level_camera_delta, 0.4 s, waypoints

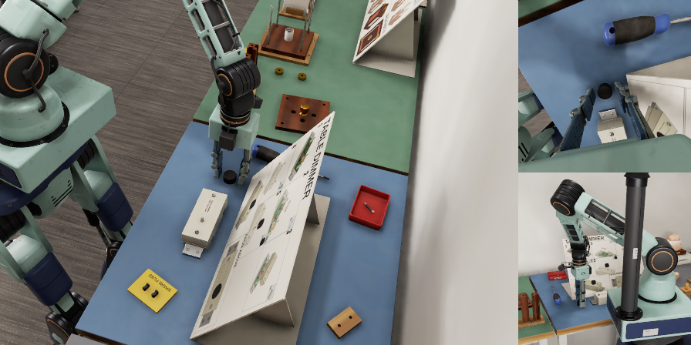R -4 875 752, -3 100 0, 95 3 -30, 46. Base. Camera 1750, 6 76 65, 100 -7 0

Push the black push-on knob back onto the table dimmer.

R500499500500501500458 B500500500
